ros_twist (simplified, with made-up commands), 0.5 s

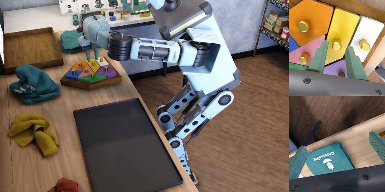R 324 -286 261, 0 0 -100, 0 100 0, 110. L 520 -27 87, 0 0 -100, -92 -38 0, 31. Base. Camera 495 1389 909, -14 -78 -61, -99 17 1

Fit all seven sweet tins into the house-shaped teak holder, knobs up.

right_twist: {linear: {x: 0.000, y: 0.000, z: 0.000}, angular: {x: 0.00, y: 0.00, z: 0.00}}
right_gripper: {position: 0.110}
left_twist: {linear: {x: -0.084, y: 0.006, z: 0.168}, angular: {x: 0.00, y: 0.00, z: 0.00}}
left_gripper: {position: 0.031}
cmd_vel: {linear: {x: 0.000, y: 0.000}, angular: {z: 0.000}}
